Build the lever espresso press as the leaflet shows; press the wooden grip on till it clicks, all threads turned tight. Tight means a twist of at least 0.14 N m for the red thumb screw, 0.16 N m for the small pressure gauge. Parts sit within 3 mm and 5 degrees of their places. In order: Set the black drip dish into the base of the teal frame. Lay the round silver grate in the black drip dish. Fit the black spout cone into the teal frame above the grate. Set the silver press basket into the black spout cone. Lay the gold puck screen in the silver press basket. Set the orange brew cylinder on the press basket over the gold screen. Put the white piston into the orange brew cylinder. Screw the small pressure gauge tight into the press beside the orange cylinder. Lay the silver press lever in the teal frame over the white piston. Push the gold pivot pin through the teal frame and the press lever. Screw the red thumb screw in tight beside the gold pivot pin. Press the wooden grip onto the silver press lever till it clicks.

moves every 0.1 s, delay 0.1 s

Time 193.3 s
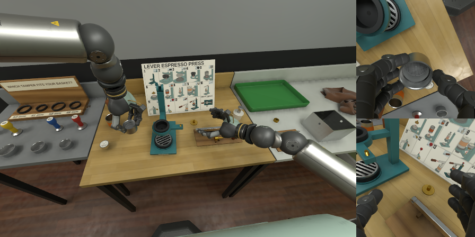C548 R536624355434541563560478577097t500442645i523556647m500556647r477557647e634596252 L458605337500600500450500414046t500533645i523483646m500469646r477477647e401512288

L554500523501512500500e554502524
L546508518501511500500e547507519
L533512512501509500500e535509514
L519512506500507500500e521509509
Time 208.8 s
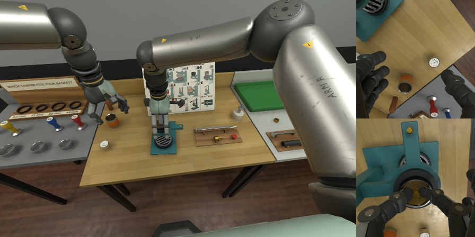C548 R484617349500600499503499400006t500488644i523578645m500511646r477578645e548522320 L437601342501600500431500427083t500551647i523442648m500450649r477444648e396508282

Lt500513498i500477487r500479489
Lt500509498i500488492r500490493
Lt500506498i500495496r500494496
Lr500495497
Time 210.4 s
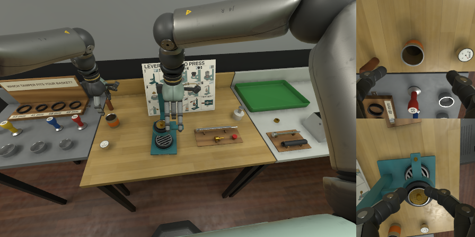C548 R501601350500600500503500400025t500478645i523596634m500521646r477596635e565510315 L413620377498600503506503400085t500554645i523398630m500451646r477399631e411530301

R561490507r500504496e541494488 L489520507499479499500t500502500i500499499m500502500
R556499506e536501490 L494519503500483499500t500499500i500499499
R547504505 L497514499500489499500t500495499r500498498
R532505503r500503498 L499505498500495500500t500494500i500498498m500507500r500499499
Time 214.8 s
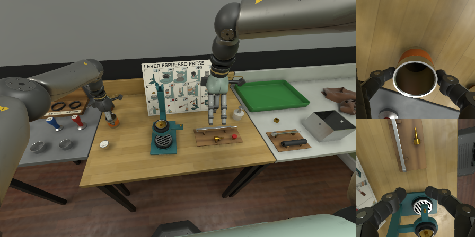C548 R536599355500600499503499400026t500477645i523603629m500521646r477600631e590507307 L410647379500600500541500409053t500536645i523411640m500465646r477413641e415551306

L503472496500503500500i500503501m500521495r500504502
L508458494501507501500i500504502
L516450490502512502500i500505503r500504502e488462491
L525447484503515502500i500506503r500504502e486459488
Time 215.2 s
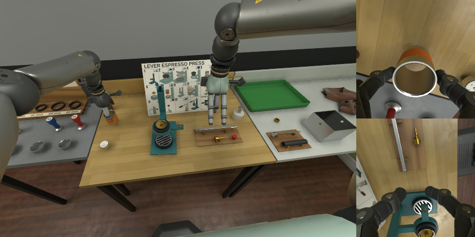C548 R536599355500600499503499400026t500477645i523603629m500521646r477600631e590507307 L412636378499600501537501407053t500536645i523414641m500465646r477416642e412544304

L533448479503517503500e488460485
L539450475503518504500e492463484
L542452472504519505500i500503501r500503501e499459484
L544454470503520505500e505460485
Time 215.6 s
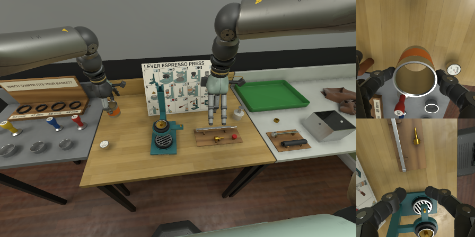C548 R536599355500600499503499400026t500477645i523603629m500521646r477600631e590507307 L425614371496600507512507401053t500536645i523420644m500465646r477419644e405526296

L544457469502520504500e511462487
L546458469501520503500e518460486
L545462469499520503500e522466489
L547465470498521503500e526469490
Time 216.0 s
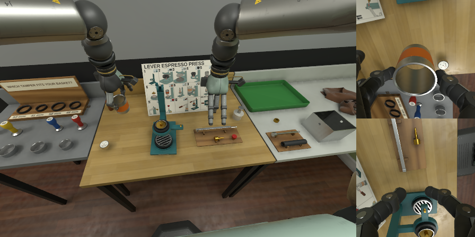C548 R536599356500600499503499400026t500477645i523603629m500521646r477600631e590507307 L443596358492599513482512402053t500536645i523422645m500465646r477422645e407508289

L548472473496521502500e530472491
L549478476494522500500e532480496
L549491483493522499500e531492505
L548506491492522497500e531504514
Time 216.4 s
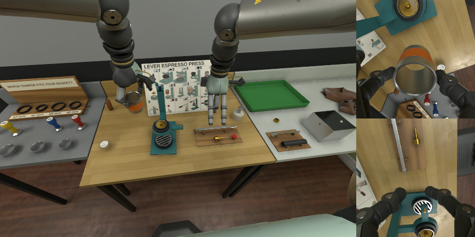C548 R536599356500600499503499400026t500477645i523603629m500521646r477600631e590507308 L464584347493599511451506413053t500536645i523422645m500465646r477422645e418496285

R499500499 L541521498493517496500e528514520
L531533503494509497500e520526525
L518534505497503498500e512527523
L508528503499501498500e505520515
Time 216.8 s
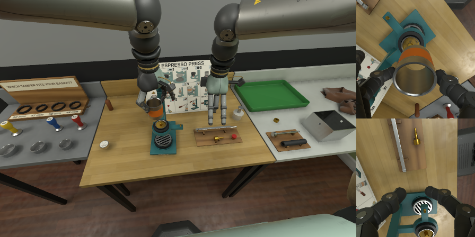C548 R536599356500600499503499400026t500477645i523603629m500521646r477600631e589507308 L482592346498600501432500427053t500536645i523422645m500465646r477422645e429501292

L502517500e502512508
L499506498e501505503
hold
hold
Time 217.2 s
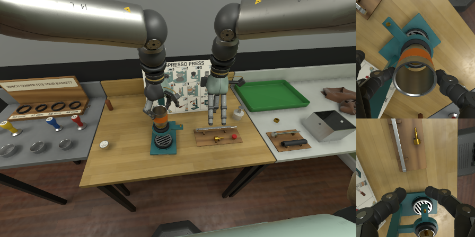C548 R536599355500600499503499400026t500477645i523603629m500521646r477600631e590507307 L484601346500600500431500428053t500536645i523422645m500465646r477422645e431506296

hold
hold
hold
L498498499
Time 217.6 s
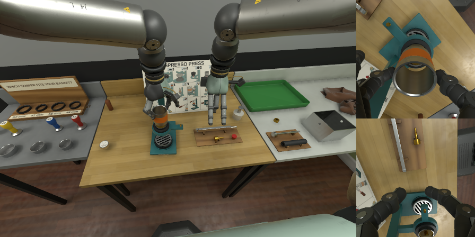C548 R536599355500600499503499400026t500477645i523603629m500521646r477600631e590507307 L484601347500600500431500427053t500536645i523422645m500465646r477422645e431506296

L498498500
L498498500
hold
hold
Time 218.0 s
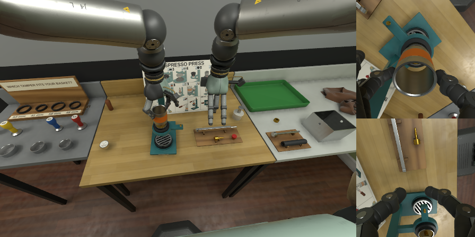C548 R536599355500600499503499400026t500477645i523603629m500521646r477600631e590507307 L484601347500600500431500427053t500536645i523422645m500465646r477422645e431506296

L500507498
L500514497501500501500
L499516497
L499512498501500500500
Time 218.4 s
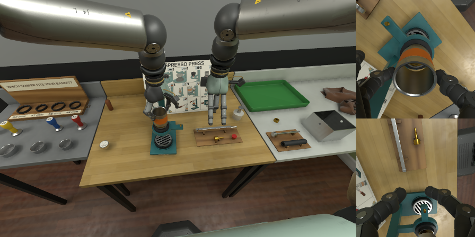C548 R536599355500600499503499400026t500477645i523603629m500521646r477600631e590507307 L484604347500600501431500427053t500536645i523422645m500465646r477422645e431508297

L499508498
L500505498
hold
hold
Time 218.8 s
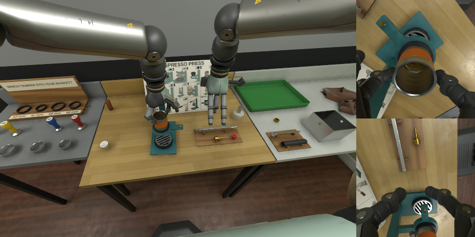C548 R536599355500600499503499400026t500477645i523603629m500521646r477600631e590507307 L484609347499600501431501427053t500536645i523422645m500465646r477422645e430510299

L499499499
hold
L499498499
L499492498
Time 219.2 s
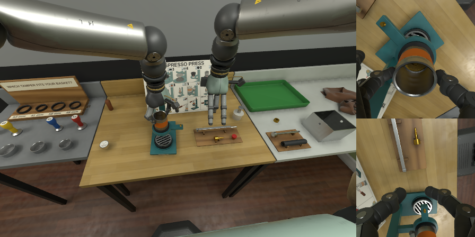C548 R536599356500600499503499400026t500477645i523603629m500521646r477600631e590507307 L484609347500600501431501427053t500536645i523422645m500465646r477422645e430510299

L499486498
L500481498
R498499498t500501500 L499479497
R490500497t500501500r500502498 L493479492
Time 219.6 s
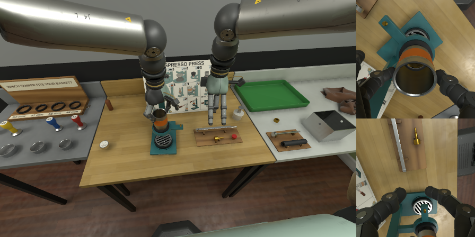C548 R536599355500600499503499400026t500477645i523603629m500521646r477600631e590507307 L484605347500600501431501428053t500536645i523422645m500465646r477422645e430508297

R478501496t500504499i500499501m500494499r500501499 L484480486e484487488
R463503495t500501500i500500499m500500501r500502498 L469481481499499499500e470487483
R451504493m500500501 L455484479499499498500e459490480
R444505492t500506499i500499501m500493498r500502498 L445493486e457497481
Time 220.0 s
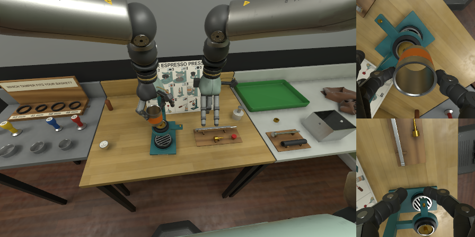C548 R527600355500600499503499400021t500479644i523602630m500518646r477599632e583507310 L477596342500600501431501427053t500536645i523422645m500465646r477422645e421503292

R443505492t500500501i500502498m500499500r500503497 L442500495e462503484
R443507491t500502500m500495499 L442505504e469505486
R446508491501500501500t500498501i500504497m500503501 L443507508500500502500e475505488
R453511492 L449505507e480505490
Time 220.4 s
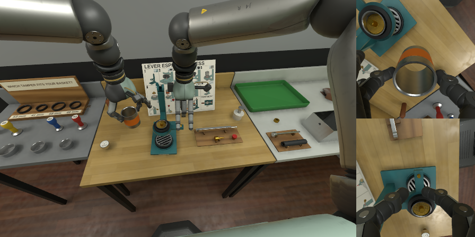C548 R504603352501600499503499400018t500481645i523600632m500516646r477599633e566509315 L454596340502600501432502427053t500536645i523422645m500465646r477422645e405503284

R462513493 L457501504501500502500e483504491
R475513495501500500500i500501499 L469499502e488503493
R487511498 L480498500e494502496
R496507499 L491498499e498501499
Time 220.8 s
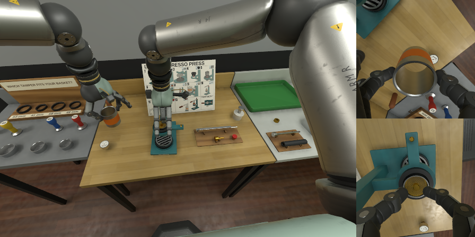C548 R487608349500600500503500400021t500480645i523603629m500518646r477599633e551513316 L435598342500600502432501427053t500536645i523422645m500465646r477422645e397504279

R501501499
hold
hold
hold
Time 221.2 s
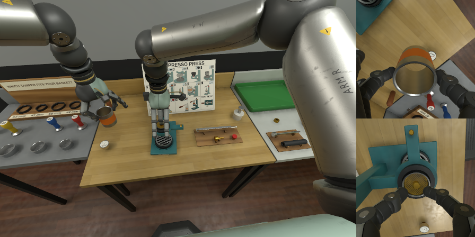C548 R485610349500600500503500400021t500480645i523603629m500518646r477599633e549515317 L432598342499600502432501427053t500536645i523422645m500465646r477422645e395505278

hold
L502498499
hold
L503498498
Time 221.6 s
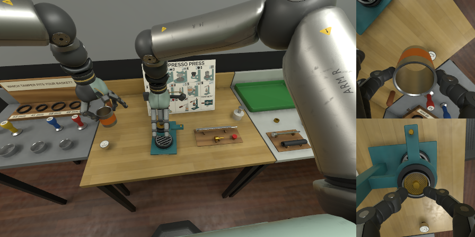C548 R485610349500600500503500400021t500480645i523603629m500518646r477599633e550515317 L432598342499600502432501427053t500536645i523422645m500465646r477422645e396505278

hold
hold
L501497499
R502501498500500502500t500502500m500498500
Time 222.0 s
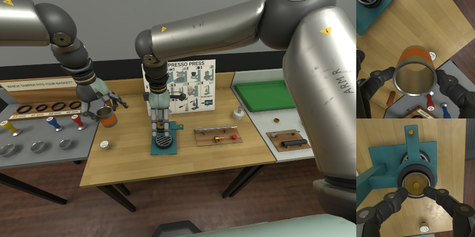C548 R485610349500600500503500400021t500480645i523603629m500518646r477599633e549515317 L432598342499600502432501427053t500536645i523422645m500465646r477422645e396505278

R503502498501500507500t500504499i500499501m500495499
R504503498502501510500t500502500i500500499m500499500
R504503497502501511500t500502499i500499500m500498499
R504504497502500511500t500507498i500497503m500491497r500502498
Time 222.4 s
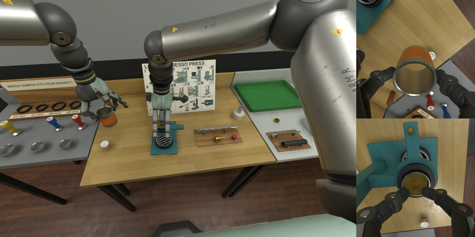C548 R485611349492600501502502400016t500482645i523602630m500516646r477599633e557516318 L432598342499600502432501427053t500536645i523422645m500465646r477422645e396504278

R503503497503500511500t500500501i500501499m500500501r500504496
R502503497502500510500t500499501r500504496
R502504497502500509500m500505502r500504496
R502505498501500507500
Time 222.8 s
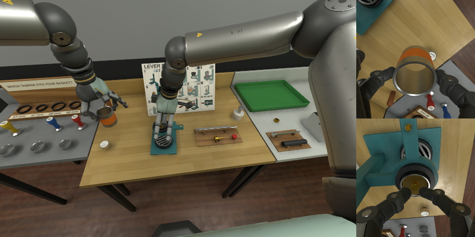C548 R486613348477597505502505400012t500484645i523601631m500514646r477598633e570520319 L432598342499600502432501427053t500536645i523422645m500465646r477422645e396505278

R500506499i500502498
R499506500r500507494
R498505499i500502498
R499504499r500504496
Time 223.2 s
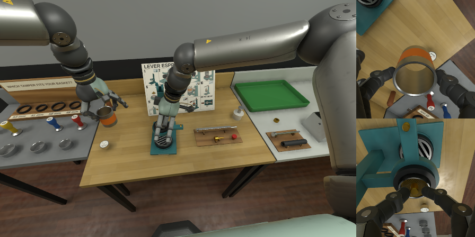C548 R485616348471595505501506400016t500483645i523598633m500516647r477598633e574524320 L432598342499600502432501427053t500536645i523422645m500465646r477422645e395504278

Ri500502498
hold
R501500498t500502500i500506495m500500501
Rt500505500m500496501
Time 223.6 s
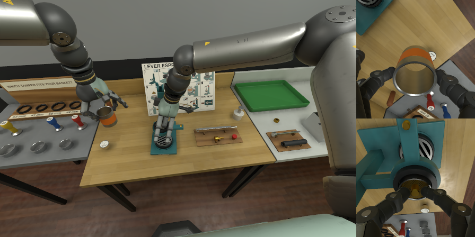C548 R485617348471595505501506400015t500483645i523596635m500515646r477599632e574524320 L432598342499600502432501427053t500536645i523422645m500465646r477422645e396504278

hold
Rt500501500m500495500
Rt500502499m500497499
Rt500507497i500499500m500490495r500503497
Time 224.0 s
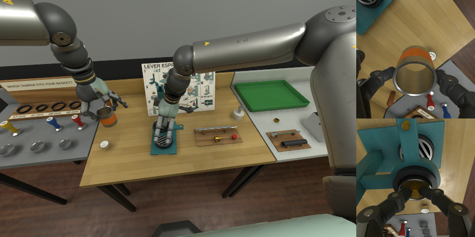C548 R485617348471596505502506400010t500485646i523602630m500512647r477598633e574524320 L432598342499600502432501427053t500536645i523422645m500465646r477422645e396504278

Rt500513494i500496503m500482491r500499500
Rt500516493i500494505m500478489r500497503
Ri500494505r500496503
Ri500494505r500496503
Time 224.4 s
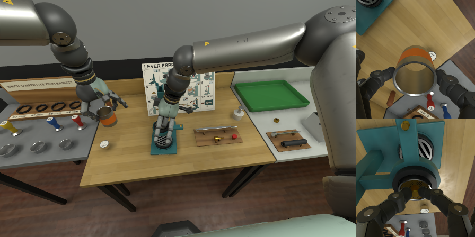C548 R485617348471596505502506400007t500486644i523598633m500511646r477594636e574524320 L432598342499600502432501427053t500536645i523422645m500465646r477422645e396504278

Rt500512495i500494505m500482492r500496503
Rt500508497i500493505m500488495r500495503
Rt500506498i500493504m500491496r500497502
Ri500496502m500490496
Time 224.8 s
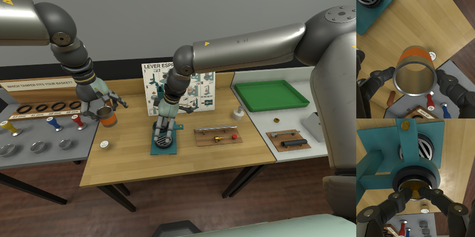C548 R485617348471596505502506400007t500486645i523590639m500512647r477589640e574524320 L432598342499600502432501427053t500536645i523422645m500465646r477422645e396504278

R501499499500500499500i500496502r500497502
R500498499500500497500i500494503r500498501
R499498500499500494500
R499497500498500493500i500494503r500499500
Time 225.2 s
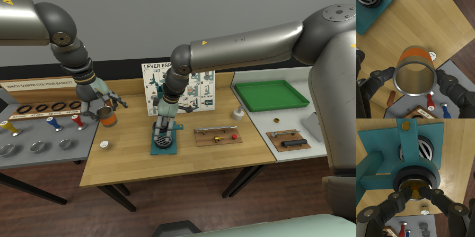C548 R485617348474596505502506400008t500486645i523584642m500512647r477586641e572524320 L432598342499600502432501427053t500536645i523422645m500465646r477422645e395504278

R499497500497500492500i500495502r500498501
R499498500497500490500r500496502
R498498500498500490500
R498498499498500490500e466493496
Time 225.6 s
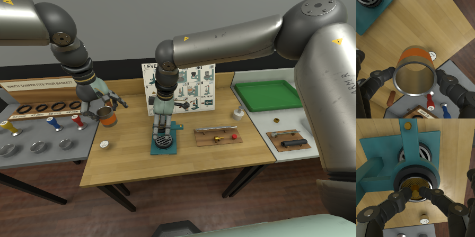C548 R484616349487599501502501400008t500486645i523578645m500512647r477584643e562521320 L432598342499600502432501427053t500536645i523422645m500465646r477422645e396504278

R499499499497500491500r500497501
R499499500498500492500
R500499500499500495500r500497501
Rr500497501
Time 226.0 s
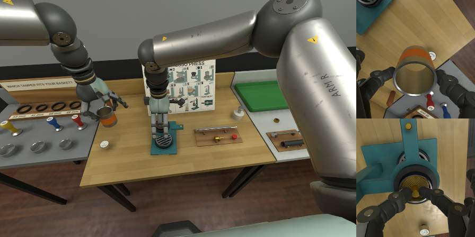C548 R484616349500600497502497400008t500486645i523578645m500512647r477580644e549519319 L432598342499600502432501427053t500536645i523422645m500465646r477422645e396504278

hold
hold
hold
hold
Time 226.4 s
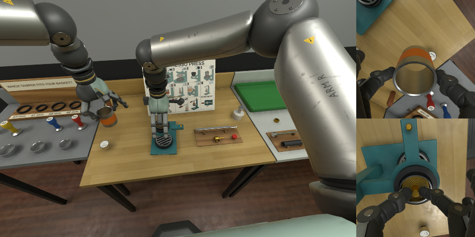C548 R484616349500600497502497400008t500486645i523578645m500512647r477578645e547519318 L432598342499600502432501427053t500536645i523422645m500465646r477422645e396504278

R502499498
hold
hold
hold
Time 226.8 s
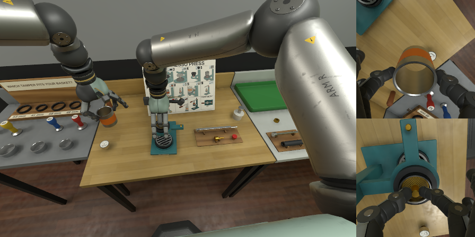C548 R484616349500600497502497400008t500486645i523578645m500512647r477578645e548519318 L432598342499600502432501427053t500536645i523422645m500465646r477422645e396505278

R501500499
R501502499
R501503499
R501503499
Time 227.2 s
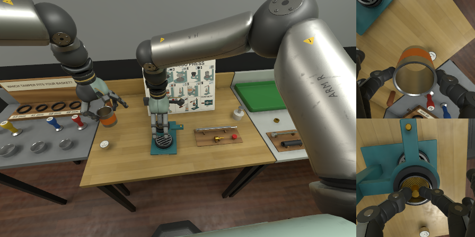C548 R484617349500600497502497400008t500486645i523578645m500512647r477578645e548519318 L432598342499600502432501427053t500536645i523422645m500465646r477422645e396505278

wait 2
Rt500506498m500491497
Rt500502499m500497499
Rt500499500m500501500
R501498499
R501489499t500499500m500501500
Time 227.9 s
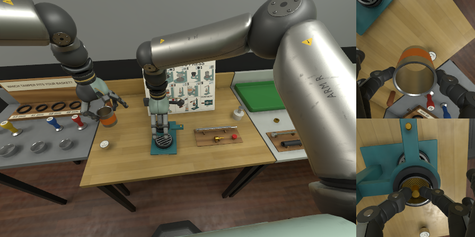C548 R484618349500600497502497400009t500486645i523578645m500513647r477578645e547520319 L432598342499600502432501427053t500536645i523422645m500465646r477422645e396505278

R502479499t500498500
R503474499t500496500i500502499m500503500r500502499
R506474499i500512494m500504500r500512494 L503498498
R519477502i500517491r500517491 L512497497
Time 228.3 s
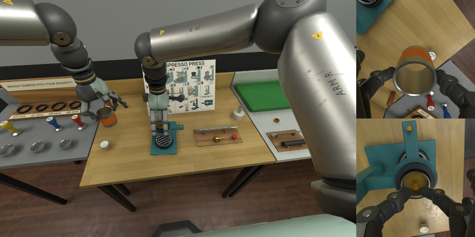C548 R484611349500600497502497400013t500484645i523578645m500514647r477578645e548516317 L432598342499600501432501427053t500536645i523422645m500465646r477422645e396504278

R535482506i500516490r500514492 L525497495
R552485510499500500500i500512491r500512491 L542494492
R563486512i500508493r500508493e541488494 L554492490500500501500e527493514
R567488512i500507495r500507494 L561489489500500502500e535490515
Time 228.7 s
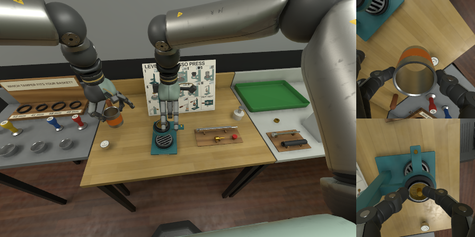C548 R497602352500600497502497400018t500481645i523595635m500517647r477595636e560511316 L442598341499600502432501427053t500536645i523422645m500465646r477422645e400504281

R565491510r500505496 L562488491e539491516
R560496506 L561491497e543496518
R552501502i500501499 L557497506e545501520
R538504497 L546506515500500499500e541509521
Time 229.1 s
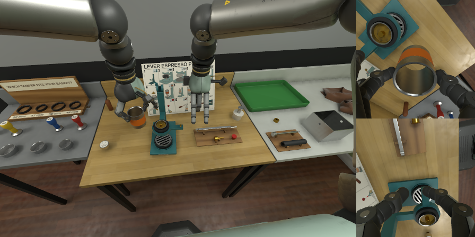C548 R524599357500600497502497400019t500481645i523602630m500518647r477603629e579507311 L467594338497600502432499427053t500536645i523422645m500465646r477422645e415500287

R524504495501500500500 L534513520500501498500e533514520
R510503495 L520516518e522514515
L509513512501500499500e513511510
L502506504e505507505
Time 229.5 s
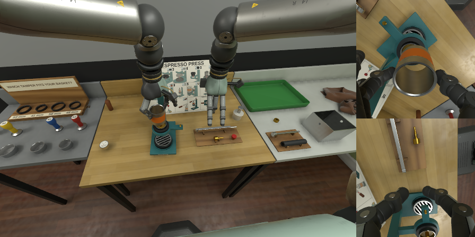C548 R536601356499600497502497400019t500481645i523603629m500518647r477603629e589508308 L483599345498600501431500428053t500536645i523422645m500465646r477422645e429505295

L499500500501500499500e501503502
L499498498e501501501
hold
hold
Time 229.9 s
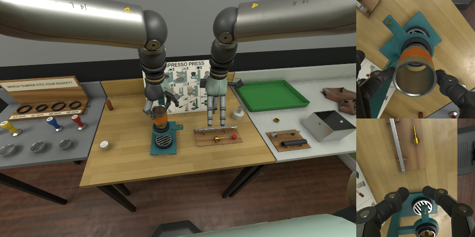C548 R536601356500600497502497400019t500481645i523603629m500518647r477603629e589508308 L484601347499600502431501427053t500536645i523422645m500465646r477422645e431506296

hold
hold
L498498498
R499499499 L498498498
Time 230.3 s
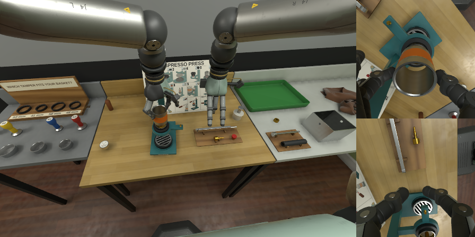C548 R536601356500600497502497400019t500481645i523603629m500518647r477603629e589508308 L484601347499600502431501427053t500536645i523422645m500465646r477422645e431506296

hold
hold
R499499498
L499503498
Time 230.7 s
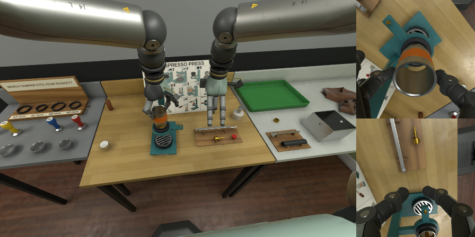C548 R536601356500600497502497400019t500481645i523603629m500518647r477603629e589508308 L484601347499600502431501427053t500536645i523422645m500465646r477422645e430506296

L500511498t500487498r500501500
L500515498501500501500
L500514499
L500510499
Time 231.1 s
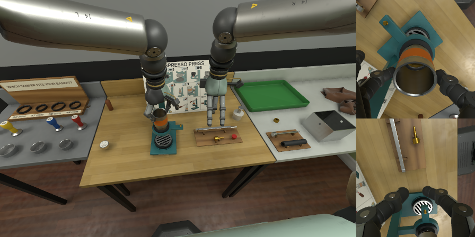C548 R536601356500600497502497400019t500481645i523603629m500518647r477603629e589508308 L484606347499600502431501427053t500536645i523422645m500465646r477423645e430508297

L499507498
L499504498
hold
hold
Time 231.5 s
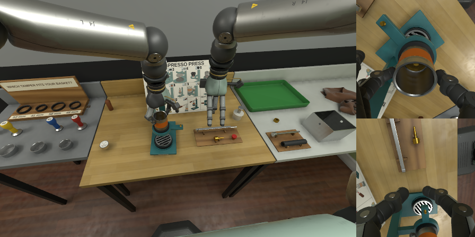C548 R535601356500600497502497400019t500481645i523603629m500518647r477603629e589508308 L484609347499600503431501427053t500536645i523422645m500465646r477423645e430510299

hold
R508503507500503499500t500498500m500501500 L499501499t500490498m500516496
R517507515500508499500t500495500m500505500 L499499499t500496499m500506499
R528511525501514498500t500492500m500508500 L499491499t500501500m500499500
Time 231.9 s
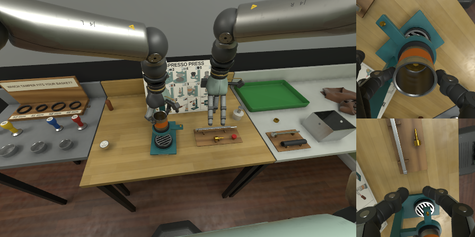C548 R538602358500600497499497400020t500480645i523603629m500518647r477603629e589508309 L484609347499600503431501427053t500536645i523422645m500465646r477423645e431511299

R538514533501519497500t500489500m500510500 L500482499
R545517536501521497500m500508500 L500474499t500501500m500499500e503487492
R547518535502522497500 L499473497t500501500e502486491
R548518533502522498500 L493475494t500504500i500492496m500497500r500492496e496487491
